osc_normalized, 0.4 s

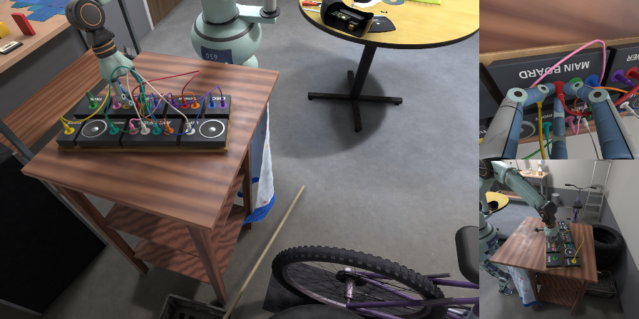R 571 -72 932, 9 24 -97, 35 90 26, 15, tips 0 -16 146, 13 8 146, -13 7 146. Base. Camera 1146 456 1478, -60 -21 -77, -27 96 -5

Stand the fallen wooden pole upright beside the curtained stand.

[0.000, -0.003, 0.151, 0.000, 0.000, 0.000, 0.69, 0.000, 0.000, 0.000, 0.000, 0.000, 0.000, 0.000, 0.000, 0.000, 0.000, 0.000, 0.000]
